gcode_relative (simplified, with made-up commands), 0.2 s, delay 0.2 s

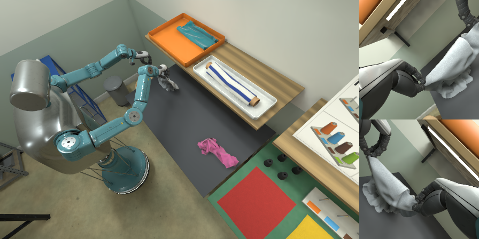R 697 0 229, 17 5 -98, 95 28 17, 0, tips 16 41 124, 21 55 126, 5 55 125. L 682 210 218, 13 1 -99, -99 0 -13, 0, tips 15 -44 122, 23 -55 124, 4 -53 123. Base. Camera 367 -798 1073, 21 47 -86, 79 -59 -13

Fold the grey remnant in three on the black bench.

T1 G91 G1 X-2.4 Y-2.1 Z4.5
T2 G91 G1 X-1.7 Y-1.4 Z4.7 A-0.3 B-0.4 C0.0 S0.0
